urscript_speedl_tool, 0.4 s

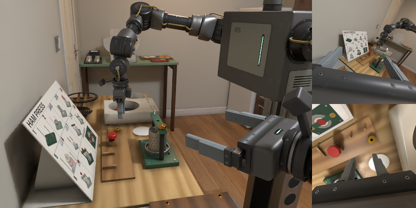R -144 412 1011, 0 100 0, 2 0 100, 44. L 104 185 394, -70 7 71, 71 -9 70, 110. Camera 1364, 1 34 94, 100 -2 0

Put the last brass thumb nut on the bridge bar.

speedl(in_tool([0.046, 0.064, 0.112, 0.00, -0.01, -0.31]), a=5) # right
rq_move(153) # right
speedl(in_tool([0.000, 0.000, 0.000, 0.00, 0.00, 0.00]), a=5) # left
rq_move(0) # left
